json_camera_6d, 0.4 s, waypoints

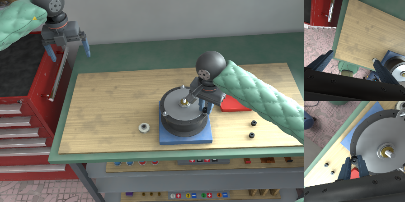R 190 28 959, 8 63 77, -83 -38 40, 18. L -283 -160 946, 8 63 77, 99 -13 0, 110. Camera 930, -8 -63 -77
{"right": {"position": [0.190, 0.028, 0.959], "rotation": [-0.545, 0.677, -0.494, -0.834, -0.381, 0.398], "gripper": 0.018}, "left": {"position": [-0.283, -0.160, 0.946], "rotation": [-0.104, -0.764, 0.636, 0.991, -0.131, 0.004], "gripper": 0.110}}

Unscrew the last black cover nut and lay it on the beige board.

{"right": {"position": [0.190, 0.027, 0.959], "rotation": [0.315, 0.718, -0.620, -0.946, 0.293, -0.140], "gripper": 0.000}, "left": {"position": [-0.283, -0.160, 0.946], "rotation": [-0.104, -0.765, 0.636, 0.991, -0.132, 0.003], "gripper": 0.110}}
